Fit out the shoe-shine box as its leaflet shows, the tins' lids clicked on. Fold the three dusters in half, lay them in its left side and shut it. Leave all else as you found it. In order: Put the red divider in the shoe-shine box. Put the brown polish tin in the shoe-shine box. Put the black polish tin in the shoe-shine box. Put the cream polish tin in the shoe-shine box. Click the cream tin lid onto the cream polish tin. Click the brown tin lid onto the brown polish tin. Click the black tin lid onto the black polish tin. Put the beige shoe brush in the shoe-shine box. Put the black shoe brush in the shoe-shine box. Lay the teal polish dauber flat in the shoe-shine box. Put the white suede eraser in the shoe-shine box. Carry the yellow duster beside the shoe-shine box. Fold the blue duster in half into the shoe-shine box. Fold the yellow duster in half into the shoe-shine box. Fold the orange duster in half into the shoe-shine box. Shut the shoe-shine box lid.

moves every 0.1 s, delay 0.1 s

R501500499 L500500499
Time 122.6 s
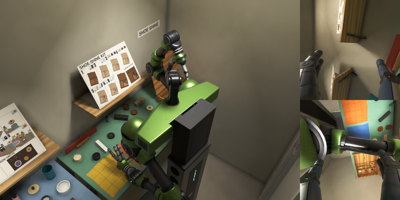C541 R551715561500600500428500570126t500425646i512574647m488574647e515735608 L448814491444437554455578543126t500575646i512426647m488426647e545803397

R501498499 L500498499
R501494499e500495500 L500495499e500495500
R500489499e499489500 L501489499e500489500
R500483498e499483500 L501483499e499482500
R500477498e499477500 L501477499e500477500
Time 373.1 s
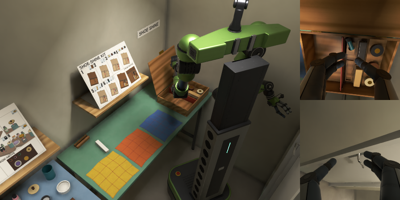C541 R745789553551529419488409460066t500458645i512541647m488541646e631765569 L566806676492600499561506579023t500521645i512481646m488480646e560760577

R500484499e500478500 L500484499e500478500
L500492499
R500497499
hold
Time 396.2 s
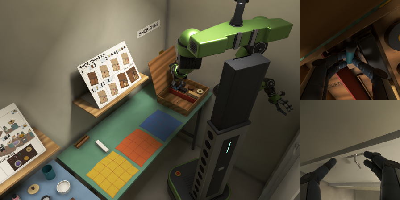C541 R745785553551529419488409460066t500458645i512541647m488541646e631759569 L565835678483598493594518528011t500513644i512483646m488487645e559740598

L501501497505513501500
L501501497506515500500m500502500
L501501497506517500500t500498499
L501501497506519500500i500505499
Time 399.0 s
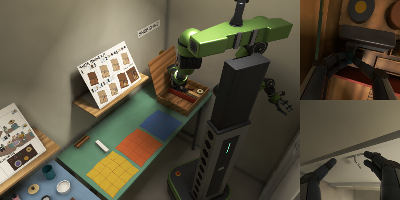C541 R745785553551529419488409460066t500458645i512541647m488541646e631759569 L566835676496596526585517450011t500514644i512484646m488487645e557747589

L499501497507500495500t500498500i500504499m500501501
L498501497508500495500m500501500
L498501498508500495500t500497499
L498502497508500495500t500496499i500505499m500502500
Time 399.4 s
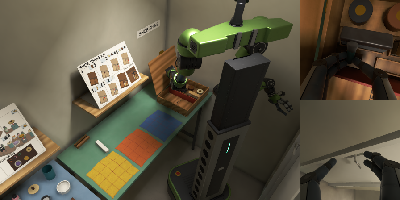C541 R745785553551529419488409460066t500458645i512541647m488541646e631759569 L565836675502594534586516452012t500514644i512485646m488487646e556751584

L499501498507500496500
L499501498505500496500
L499501499
L499501499502500498500
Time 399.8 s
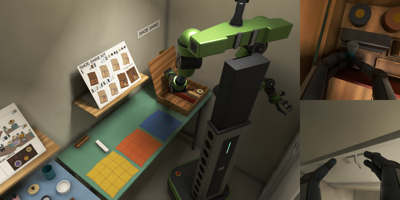C541 R745785553551529419488409460066t500458645i512541647m488541646e631759569 L565836675506591540587515453011t500514645i512485646m488487646e555753580

Lt500495498m500502499
hold
hold
L500500499498500502500
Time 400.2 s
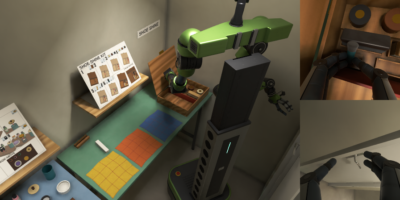C541 R745785553551529419488409460066t500458645i512541647m488541646e631759569 L565836675507591541587515453011t500514644i512485646m488487646e555753580

L500499499496500503500
L500498500495500505500
L501498501494500505500
L501498501494500506500
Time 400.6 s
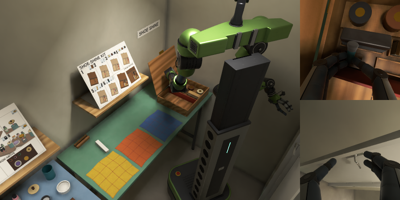C541 R745785553551529419488409460066t500458645i512541647m488541646e631759569 L565836675503593536586516452010t500514644i512485646m488488646e556752582

L501498501493500506500t500496499m500501500
L501498501494500505500i500505498
L501498501495500504500t500498500i500504499m500499501
Li500503499m500501500
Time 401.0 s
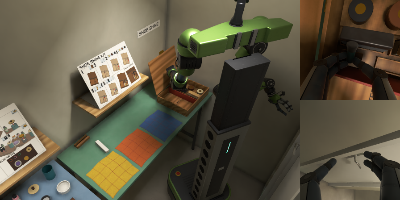C541 R745785553551529419488409460066t500458645i512541647m488541646e631759569 L565835675497596529585518451010t500514644i512485647m488488646e557749587

Lt500498500m500501500
Lt500499500i500501500m500501500
Lt500501500i500499500m500499500
Lt500502500i500498500m500497500
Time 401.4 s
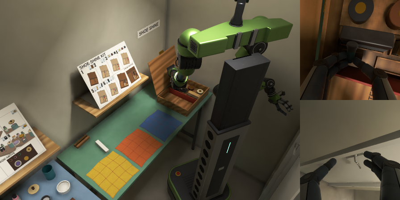C541 R745785553551529419488409460066t500458645i512541647m488541646e631759569 L566835675496596528585518450011t500514645i512484647m488488646e557748587

Lt500503500i500497500m500496500
Lt500504500i500496500m500495500
L500500499t500509500i500494500m500491500
Lt500507500
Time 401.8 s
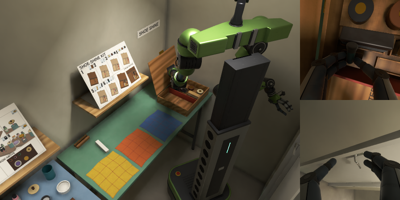C541 R745785553551529419488409460066t500458645i512541647m488541646e631759569 L566835676496596528585518450021t500519645i512480647m488483646e557748588

Lm500494501
hold
Lt500501501
L500498499
L500496498
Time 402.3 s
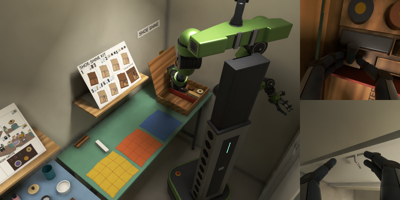C541 R745785553551529419488409460066t500458645i512541647m488541646e631759569 L566835676496596528585518450030t500524645i512477647m488477647e557748588

L500493498t500501500
L500489497
L500485498
L501482498
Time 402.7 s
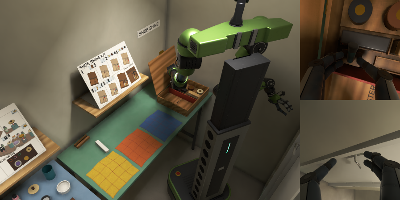C541 R745785553551529419488409460066t500458645i512541647m488541646e631759569 L566832675496596528585518450031t500525645i512477647m488477647e557750586

L501482499
L501485499
hold
L500495499
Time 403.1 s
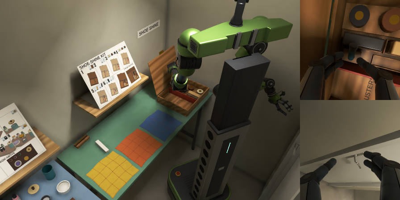C541 R745785553551529419488409460066t500458645i512541647m488541646e631759569 L566827675496596528585518450031t500525645i512477647m488477647e558751584

L500498499
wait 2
L503497502t500497500i500503500m500503500
L506495504t500497499i500503499m500503499
L511493509t500497500i500504500m500504500
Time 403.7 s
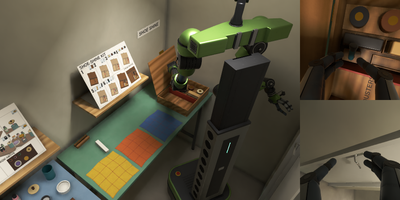C541 R745785553551529419488409460066t500458645i512541647m488541646e631759569 L567827676496596528585518450029t500523645i512478647m488478647e558750585

L514494512t500492500i500505500m500505500
L517495516500497500500t500491500
L517498517500495499500t500496500i500505500m500505500
L517499519500491498500t500495500i500505500m500505500
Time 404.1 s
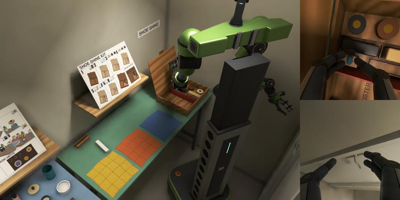C541 R745785553551529419488409460066t500458645i512541647m488541646e631759569 L571825680496596528586518452016t500515645i512483647m488483647e560747590

L515501518499488498500t500496500i500505500m500505500
L512505515499489498500t500496500i500505500m500505500
L508508510499491498500t500495500i500505500m500505500
L504510505500495499500t500496500i500505500m500505500
